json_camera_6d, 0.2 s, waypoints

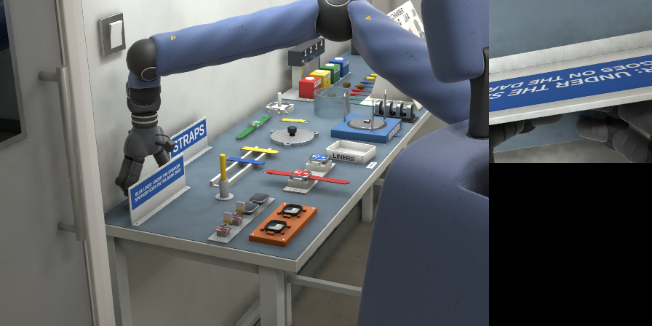R -230 76 1934, -1 93 37, -63 28 -72, 11, tips 0 -18 158, 15 16 159, -15 16 160. Base. Camera 768, -3 -93 -36
{"arm": {"position": [-0.230, 0.076, 1.934], "rotation": [0.776, 0.238, -0.584, -0.631, 0.280, -0.723], "gripper": 0.011, "thumb": [0.000, -0.018, 0.158], "index": [0.015, 0.016, 0.159], "middle": [-0.015, 0.016, 0.160]}, "base": [0.000, 0.000, 0.000]}

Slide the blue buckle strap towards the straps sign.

{"arm": {"position": [-0.231, 0.081, 1.936], "rotation": [0.781, 0.229, -0.581, -0.624, 0.280, -0.729], "gripper": 0.013, "thumb": [0.000, -0.018, 0.158], "index": [0.015, 0.017, 0.160], "middle": [-0.015, 0.017, 0.160]}, "base": [0.000, 0.000, 0.000]}
